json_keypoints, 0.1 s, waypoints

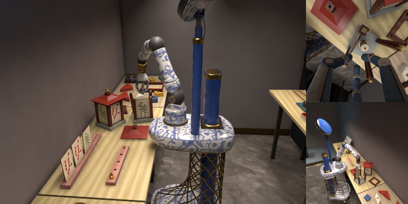R 321 -322 247, 2 1 -100, 25 -97 -1, 26, tips 0 -22 147, 18 10 147, -18 10 146. Base. Camera 6 1474 920, 12 -91 -39, -99 -12 -3
{"arm": {"points": [318.5, -323.7, 367.0, 314.8, -299.8, 247.2, 326.6, -344.6, 246.9], "thumb": [0.0, -21.6, 147.0], "index": [18.4, 10.4, 146.6], "middle": [-18.2, 10.2, 146.3]}, "base": [0.0, 0.0, 0.000]}

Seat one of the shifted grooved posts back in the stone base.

{"arm": {"points": [295.7, -394.8, 366.5, 288.7, -365.2, 246.6, 302.8, -423.5, 246.4], "thumb": [0.0, -28.0, 146.9], "index": [23.8, 14.5, 146.6], "middle": [-24.7, 14.3, 146.4]}, "base": [0.1, 0.0, 0.001]}
